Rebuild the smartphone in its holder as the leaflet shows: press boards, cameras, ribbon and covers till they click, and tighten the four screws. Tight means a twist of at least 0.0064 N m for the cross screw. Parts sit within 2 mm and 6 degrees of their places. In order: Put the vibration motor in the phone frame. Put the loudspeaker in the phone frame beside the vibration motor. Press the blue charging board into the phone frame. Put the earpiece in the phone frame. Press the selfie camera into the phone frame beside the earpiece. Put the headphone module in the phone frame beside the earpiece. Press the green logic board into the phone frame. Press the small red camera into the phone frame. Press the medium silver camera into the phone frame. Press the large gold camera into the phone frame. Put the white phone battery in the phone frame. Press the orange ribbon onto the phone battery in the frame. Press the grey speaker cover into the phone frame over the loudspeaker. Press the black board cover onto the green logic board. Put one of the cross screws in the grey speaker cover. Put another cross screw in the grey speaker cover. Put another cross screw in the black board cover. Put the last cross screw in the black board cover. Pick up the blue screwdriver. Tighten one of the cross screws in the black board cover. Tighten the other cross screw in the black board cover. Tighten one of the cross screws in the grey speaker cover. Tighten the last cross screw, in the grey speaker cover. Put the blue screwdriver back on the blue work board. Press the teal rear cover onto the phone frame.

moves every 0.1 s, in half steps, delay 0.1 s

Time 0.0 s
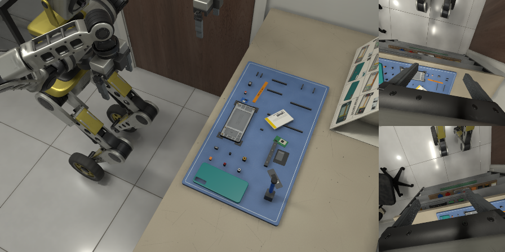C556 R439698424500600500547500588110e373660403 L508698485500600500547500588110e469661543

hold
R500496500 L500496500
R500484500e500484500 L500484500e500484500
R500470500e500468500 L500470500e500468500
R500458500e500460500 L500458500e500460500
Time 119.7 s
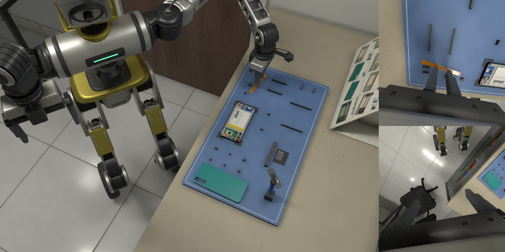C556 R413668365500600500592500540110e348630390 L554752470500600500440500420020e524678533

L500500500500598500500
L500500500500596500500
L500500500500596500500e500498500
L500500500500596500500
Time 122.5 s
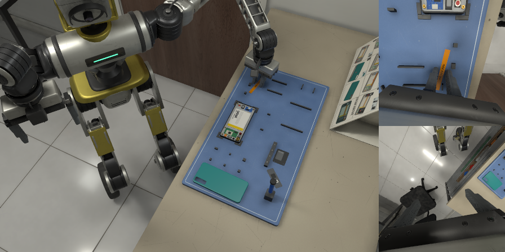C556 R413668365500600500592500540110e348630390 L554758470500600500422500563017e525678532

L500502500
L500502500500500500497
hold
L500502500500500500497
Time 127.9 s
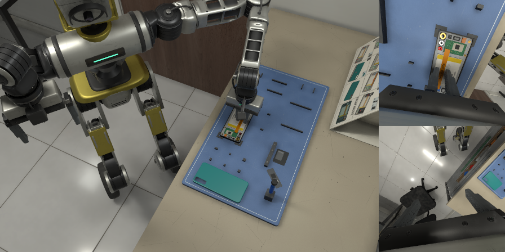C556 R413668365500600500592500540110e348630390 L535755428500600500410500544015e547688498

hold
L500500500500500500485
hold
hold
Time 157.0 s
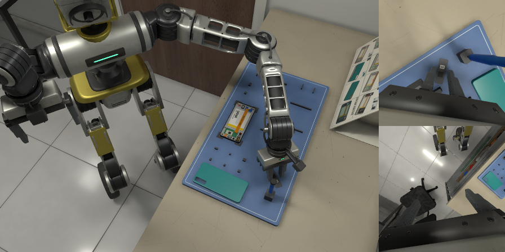C556 R413668365500600500592500540110e348631390 L557754373507598480405500468029e547696456

hold
L500500502
hold
L500500500
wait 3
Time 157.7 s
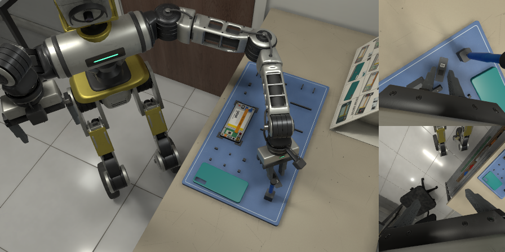C556 R413668365500600500592500540110e348631390 L557753374507598480405500468029e547695456

hold
L500506498
L501512496
L501516496
L501514496
L500510498
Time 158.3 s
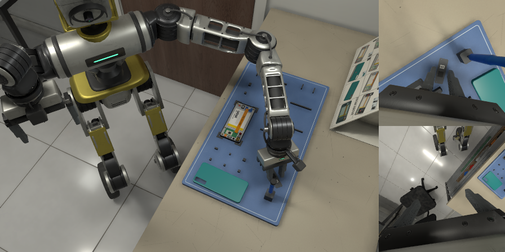C556 R413668365500600500592500540110e348631390 L557755373507598481405500468029e547696455

L502506500
L502506500
L500506500
hold
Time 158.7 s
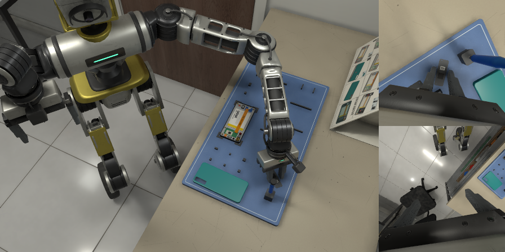C556 R413668365500600500592500540110e348631390 L557757373507598480405500468029e546697455

L500502500500500500497
hold
hold
L500502500500500500497
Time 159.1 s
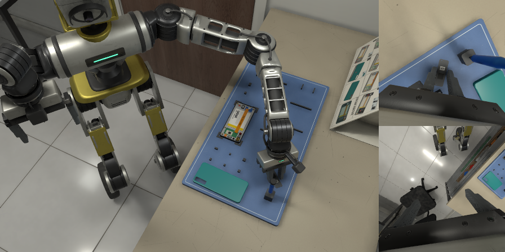C556 R413668365500600500592500540110e348631390 L557757373507598480405500468026e546697455

hold
L500502500500500500497
hold
hold
L500502500500500500496
L500502500500500500509
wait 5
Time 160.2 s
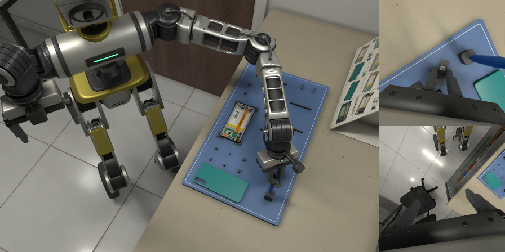C556 R413668365500600500592500540110e348631390 L557757373507598480405500468023e546697455

L502500500
L502498500
L500496500
L500492500
L500492500500500500497
hold
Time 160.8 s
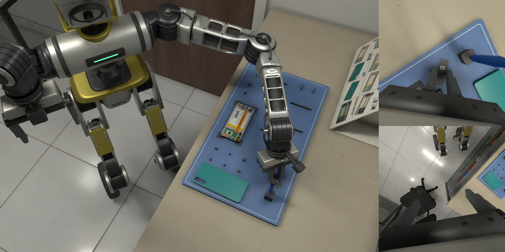C556 R413668365500600500592500540110e348631390 L557757373507598480405500468021e547697455

L500498498
L500498498500500500497
hold
L500500500500500500497
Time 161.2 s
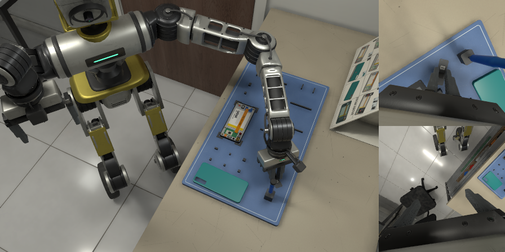C556 R413668365500600500592500540110e348631390 L557756373507598480405500468015e547696455

hold
L500500500500500500497
hold
L500500500500500500520
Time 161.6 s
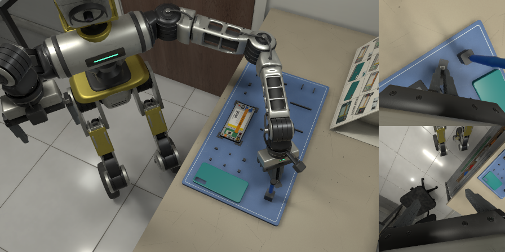C556 R413668365500600500592500540110e348631390 L557756373507598480405500468009e547696455

hold
L500502500
hold
hold
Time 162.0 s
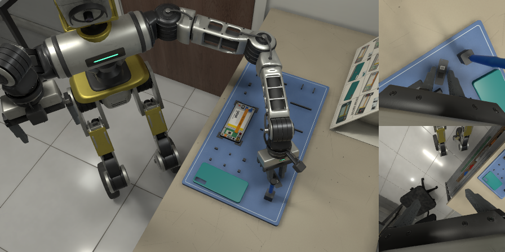C556 R413668365500600500592500540110e348631390 L557756373507598480405500468029e547696455

hold
L500504500
L500508500
L500508500
L500506500
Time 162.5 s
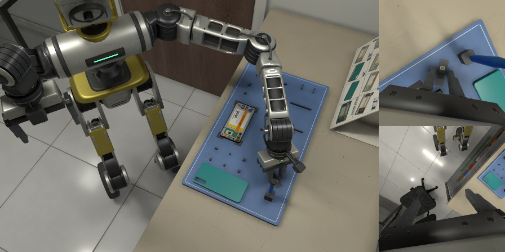C556 R413668365500600500592500540110e348631390 L557757373507598480405500468029e546697455

hold
L500502500500498500497
hold
L500502502500500500500
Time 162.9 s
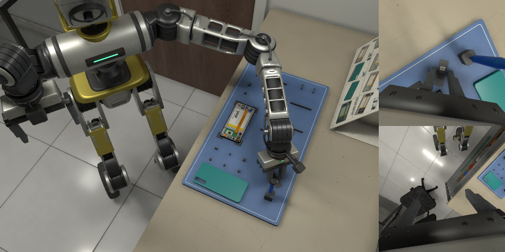C556 R413668365500600500592500540110e348631390 L557757373507598480405500468029e546697455

L500502502500502500497
hold
L500502500500500500497
hold
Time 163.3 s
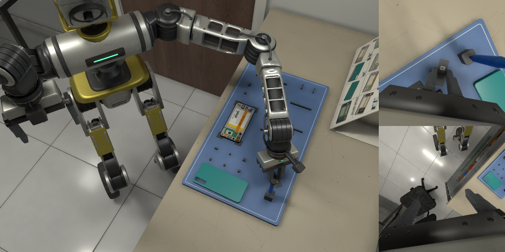C556 R413668365500600500592500540110e348631390 L557757373507598480405500468022e547697455

hold
L500502500500500500496
L500502500500500500509
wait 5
L500500500
L500498500
L500496500
L500492498
L502492498500500500497
L500494500
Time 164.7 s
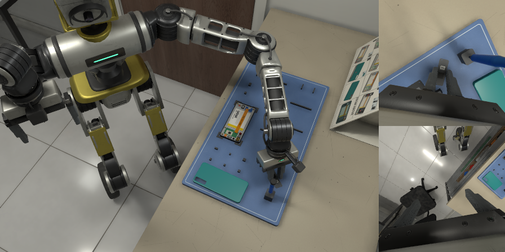C556 R413668365500600500592500540110e348631390 L557757373507598480405500468021e547697455

L500498500500500500497
hold
L500500500500500500497
hold
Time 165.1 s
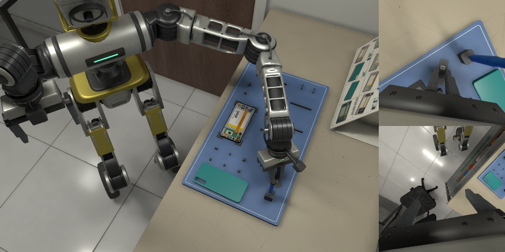C556 R413668365500600500592500540110e348631390 L557756373507598480405500468015e547696455

L500500500500500500497
hold
L500500500500500500497
L500500500500500500519
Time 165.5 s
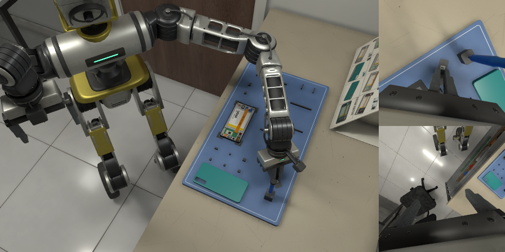C556 R413668365500600500592500540110e348631390 L557756373507598480405500468009e547696455

hold
L500502500
hold
hold
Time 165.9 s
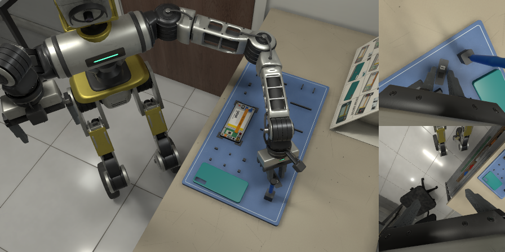C556 R413668365500600500592500540110e348631390 L557756373507598480405500468028e547696455

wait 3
L500504500
L500506500
L500508500
L500506500
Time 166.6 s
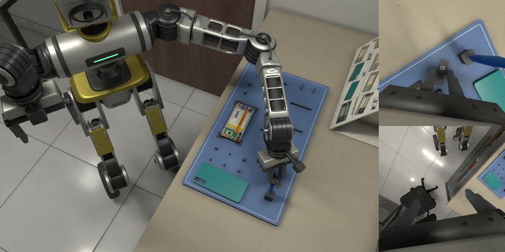C556 R413668365500600500592500540110e348631390 L557757373507598480405500468028e547697455

hold
L500502500500500500497
hold
hold
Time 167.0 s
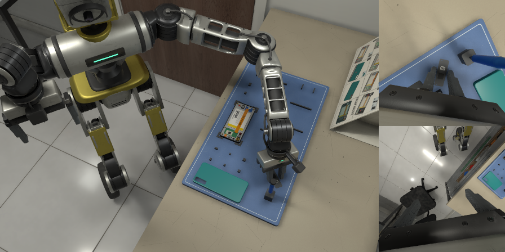C556 R413668365500600500592500540110e348631390 L557757373507598480405500468027e547697455

L500502500500500500497
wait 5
L500500500
L500498500
L500496500
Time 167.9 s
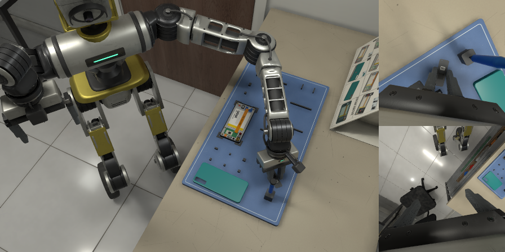C556 R413668365500600500592500540110e348631390 L557757373507598480405500468023e546697455

L500492500
L500492500
L500494498
hold
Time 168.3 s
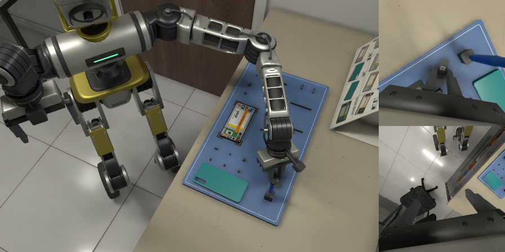C556 R413668365500600500592500540110e348631390 L557756373507598480405500468023e547697456

hold
hold
L500490502
L499480508500498500500
L493480525500492500500
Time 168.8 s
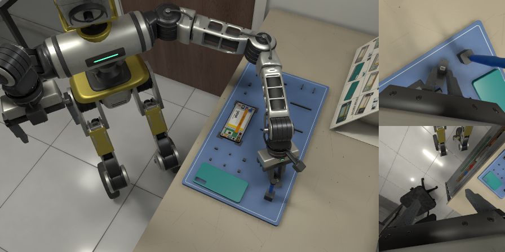C556 R413668365500600500592500540110e348631390 L557755373507598480405500468023e547696456

L487488546500486500500
L485494570500478500500
L479498588500470500500
L478500596500468500500
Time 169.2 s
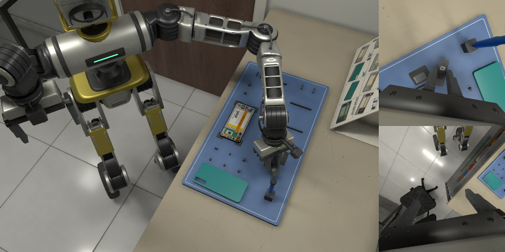C556 R413668365500600500592500540110e348631390 L554752383509598481409500458023e549694466

L478502596502470502500
L476502595502470502500
L476500595502468500500
L478500596502468500500
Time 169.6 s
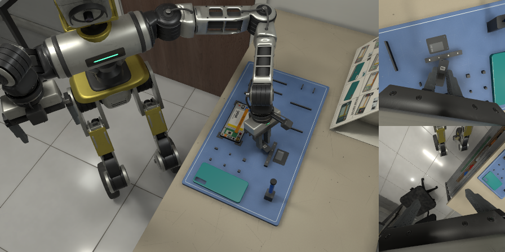C556 R413668365500600500592500540110e348631390 L549752404513598483422500438023e550692485

L478500594500468502500
L478502596500468502500
L478502594502470500500
L481500580502474500500
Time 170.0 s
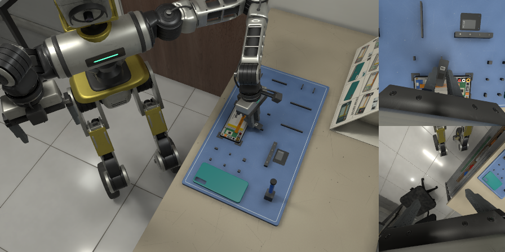C556 R413668365500600500592500540110e348631390 L544752425517598487440499420023e545686503

L484502564502480500500e474484552
L490506545502486500500
L495510526500490500500
L497510514
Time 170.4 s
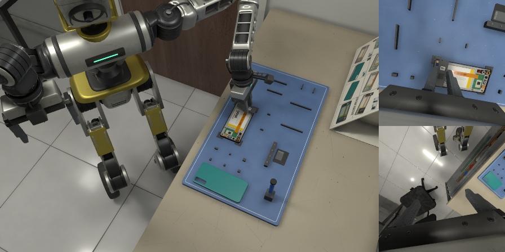C556 R413668365500600500592500540110e348631390 L541752440519598490453500412023e539682515

L499506506
hold
hold
hold
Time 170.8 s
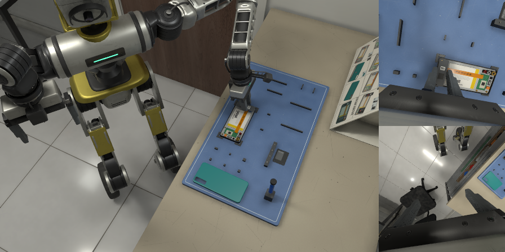C556 R413668365500600500592500540110e348631390 L540754442519598491455500411023e539682516

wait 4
L500504500
L500508500
L500508500
L500504500
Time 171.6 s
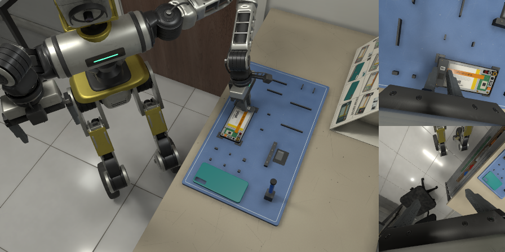C556 R413668365500600500592500540110e348631390 L540755442519598491455500411023e539682516

hold
hold
L500500500500500500504
hold
hold
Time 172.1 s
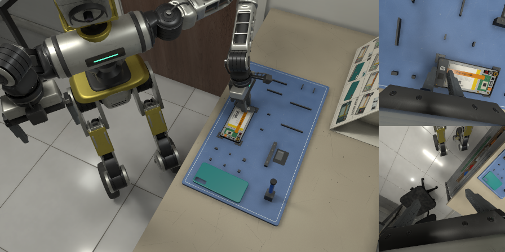C556 R413668365500600500592500540110e348631390 L540755442519598491455500411027e539682516

hold
L500498500
L500494500
L500494500503500507500
L498498502507500516500
L496502501512500523500
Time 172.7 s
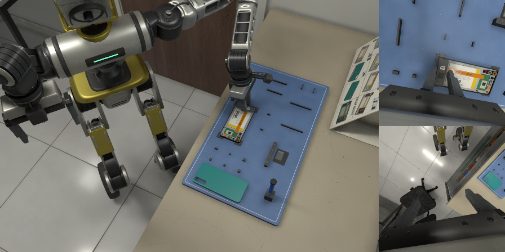C556 R413668365500600500592500540110e348631390 L540754442517598491455500411027e539682516

L496504501514500525500
L496502501509500518500
hold
L500500500502500502500
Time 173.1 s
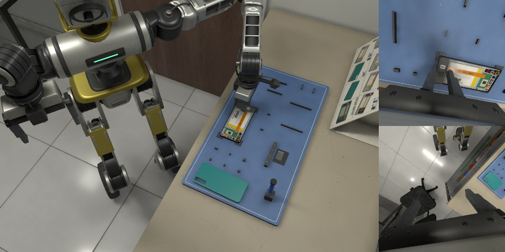C556 R413668365500600500592500540110e348631390 L539755442501600500455500411027e541683512

hold
L500500500500500500473
hold
hold
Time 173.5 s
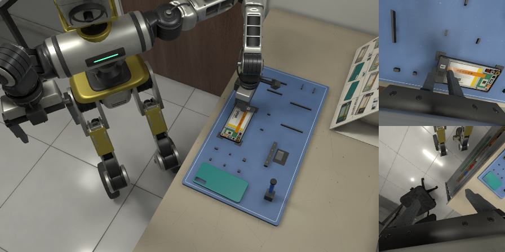C556 R413668365500600500592500540110e348631390 L539755442500600500455500411015e541683512

hold
L500502500
L500504500
L500506500
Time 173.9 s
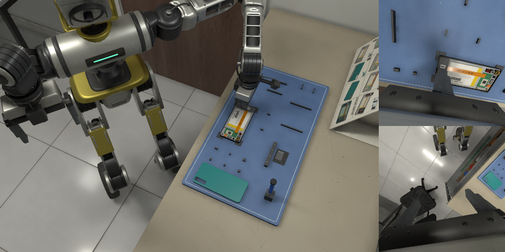C556 R413668365500600500592500540110e348631390 L539755442500600500455500411000e541683512

L500508500
L500510500
L500512500
L500512500
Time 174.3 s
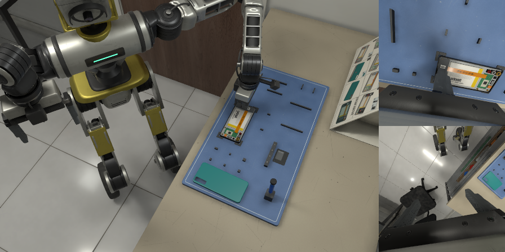C556 R413668365500600500592500540110e348630390 L539756442500600500455500411000e541683512

hold
hold
hold
hold
hold
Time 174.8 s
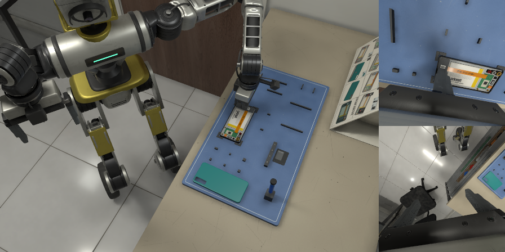C556 R413668365500600500592500540110e348631390 L539756442500600500455500411000e541683512

hold
L500508500
L500498500
L503484496500500500540
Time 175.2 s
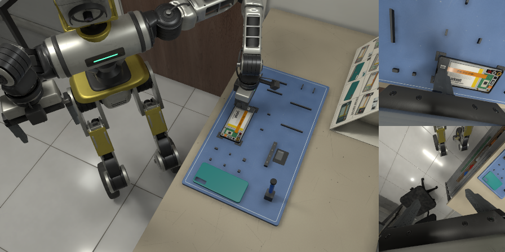C556 R413668365500600500592500540110e348631390 L539756442500600500455500411000e541683512

L510480479500500500540
L520484461500498500540
L530494438500500500528
L539498424
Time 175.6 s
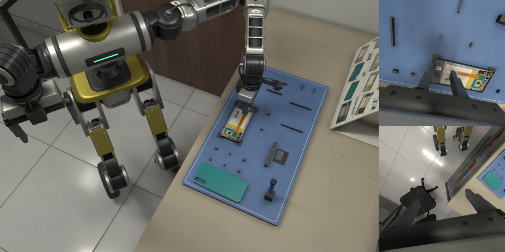C556 R413668365500600500592500540110e348631390 L541753438500600500455500410040e543684508

L542500418500500500500
L542500418
L540500418
L540500418e511512421
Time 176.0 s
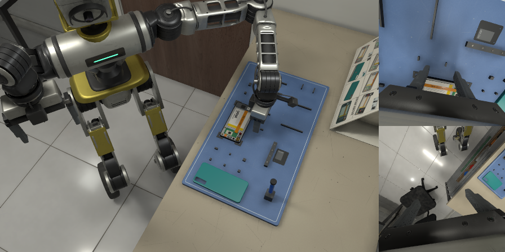C556 R413668365500600500592500540110e348631390 L550752420500600500455500411059e549690492

L542500418
L541498420
L533500431
L529500444
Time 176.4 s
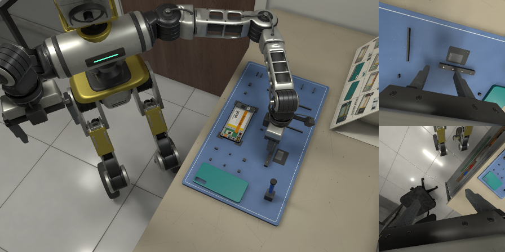C556 R413668365500600500592500540110e348631390 L559752402499600501455500411059e550693473

L522504461
L512508478
L506506489
L503504494
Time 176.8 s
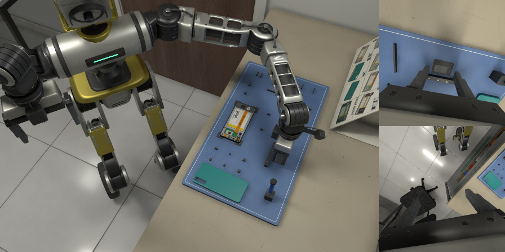C556 R413668365500600500592500540110e348631390 L564753393500600500455500411059e549694463

L500502498
hold
hold
L500500500500498500500
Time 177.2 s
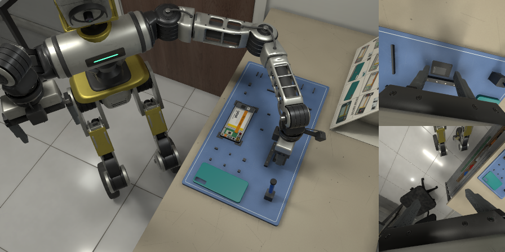C556 R413668365500600500592500540110e348631390 L564754392500600500455500411059e549695462

hold
hold
L500506502
L499512504
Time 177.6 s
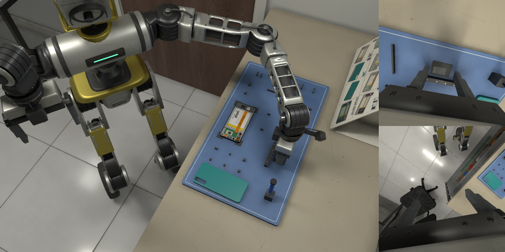C556 R413668365500600500592500540110e348631390 L564754392500600500456500410059e549695462

L500516502
L498514502
L498510502
L500508500
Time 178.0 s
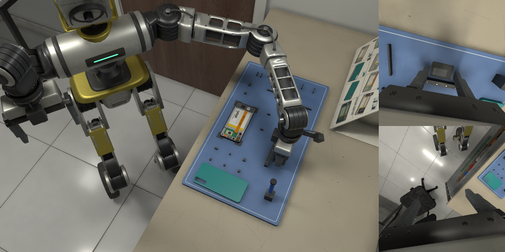C556 R413668365500600500592500540110e348631390 L564757393500600500456500410059e548695463

L500510500
L500510500
hold
hold
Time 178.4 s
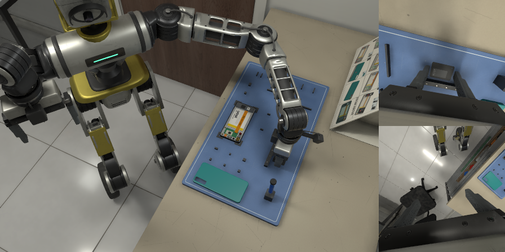C556 R413668365500600500592500540110e348631390 L564758392500600500456500410059e548696463

L500508500500500500497
hold
L500508500500500500497
hold
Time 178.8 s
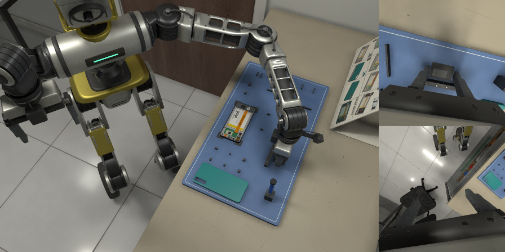C556 R413668365500600500592500540110e348631390 L564758392500600500456500410054e548696463

hold
L500508500500500500497
hold
L500508500500500500496
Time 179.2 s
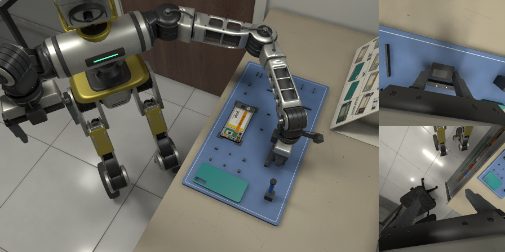C556 R413668365500600500592500540110e348631390 L564758392500600500456500410053e548696463

L500508500500500500509
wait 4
L500504500
L500500500
L500498500
L500496500
L500492500
L500492500
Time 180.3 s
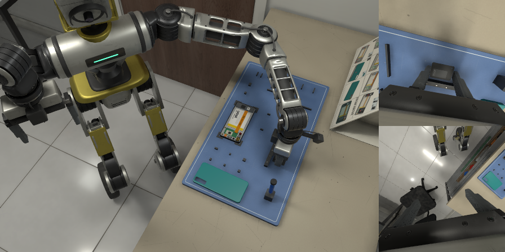C556 R413668365500600500592500540110e348631390 L564757392500600500456500410053e548696463

hold
L500498500
hold
hold
L500488500
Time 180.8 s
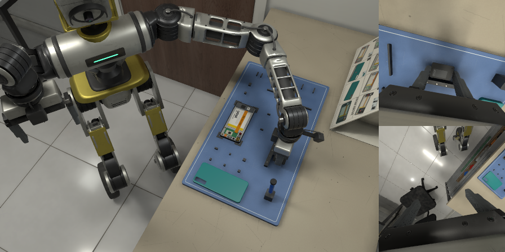C556 R413668365500600500592500540110e348631390 L564756392500600500456500410053e549695463

L498478502500504500500
L482480511500522500500
L461488523500544500500
L440494536500566500500
